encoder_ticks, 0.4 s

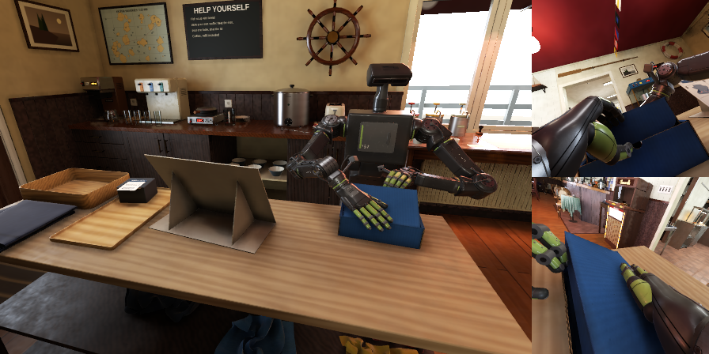R joints 59 23 -44 77 79 -70 -1, 567 -37 46, -21 37 -91, 74 67 9, 31, tips 55 104 75, 26 147 93, 4 154 101, -17 145 98, -40 122 85. L joints 41 40 -74 130 -44 -60 97, 467 22 107, 78 -43 -46, -50 1 -86, 40, tips 15 -19 124, 21 -74 125, 4 -75 125, -12 -73 121, -27 -77 109. Torso joints 321. Base. Camera 1460 -116 518, -89 -29 -36, -30 95 -1
2716,2313,1547,2919,2945,1255,2042,31,55,104,75,26,147,93,4,154,101,-17,145,98,-40,122,85,2519,2502,1201,3531,1542,1362,3153,40,15,-19,124,21,-74,125,4,-75,125,-12,-73,121,-27,-77,109,321,0,0,2048

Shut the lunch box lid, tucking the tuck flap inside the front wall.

2671,2335,1546,2983,2893,1332,2006,28,56,104,75,28,139,102,5,153,102,-17,145,97,-40,122,85,2476,2505,1189,3514,1480,1374,3186,40,15,-19,124,21,-74,125,4,-75,125,-13,-76,122,-28,-78,109,322,0,0,2048
